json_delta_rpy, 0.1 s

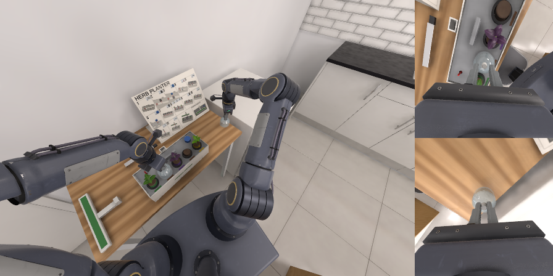R 518 -453 79, 0 0 -100, 88 -47 0, 13. L 359 7 159, 10 -15 -98, -85 -52 -1, 24. Base. Camera 36 -39 710, 51 -30 -81, -50 -86 0

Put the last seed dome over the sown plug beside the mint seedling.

{"right": {"position": {"x": -5.0, "y": 14.4, "z": 15.8}, "grip": 0.05}, "left": {"position": {"x": 13.1, "y": 6.6, "z": 7.8}, "rotation": {"roll": 3.7, "pitch": 1.4, "yaw": -0.9}, "grip": 0.42}}
